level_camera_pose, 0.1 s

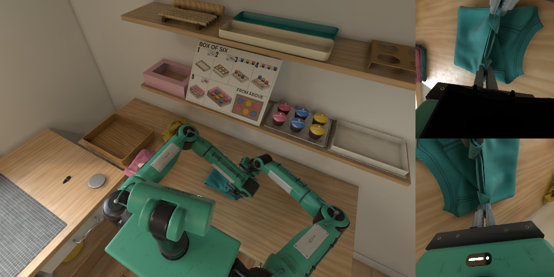R 190 1026 662, -42 85 31, -75 -52 41, 6. L 126 1026 557, -31 83 46, 75 52 -41, 6. Base. Camera 1091, 0 75 66, 100 0 0
R547757416458585531425448541006 L531757389469583546575552459006 B500500500

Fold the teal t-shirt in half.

R549760415451582530428443540007 L533760388463581546573556460007
